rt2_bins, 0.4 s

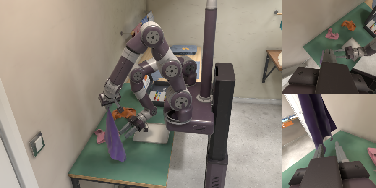R 382 102 162, 56 77 -31, 81 -59 0, 41. L 426 182 396, 41 -48 -77, -75 -66 1, 2. Base. Camera -45 1204 1040, 24 -85 -47, -97 -24 -6

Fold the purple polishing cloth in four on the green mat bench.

0 140 142 123 128 128 128 153 128 128 128 128 128 128 241 128 128 128
